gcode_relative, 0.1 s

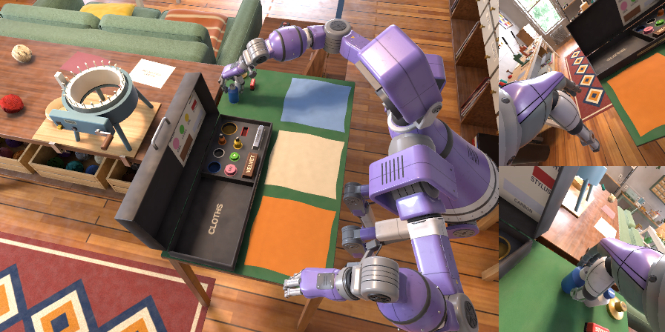R 694 -281 61, 0 0 -100, 100 -5 0, 44, tips 15 17 125, 24 75 126, 7 76 126, -10 41 66. L 325 482 208, 0 0 -100, -100 0 0, 96, tips 15 12 123, 21 -106 124, 4 -106 125, -13 -107 122. Base. Camera 401 717 1096, 13 -53 -84, -98 -18 -4

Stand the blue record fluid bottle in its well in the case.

T1 G91 G1 X0.0 Y0.0 Z0.0 A0.0 B0.0 C0.0 S23.6
T1 M100 (thumb) 0.0 1.2 0.0
T1 M100 (index) 0.0 -1.3 0.0
T1 M100 (middle) 0.0 -1.2 0.0
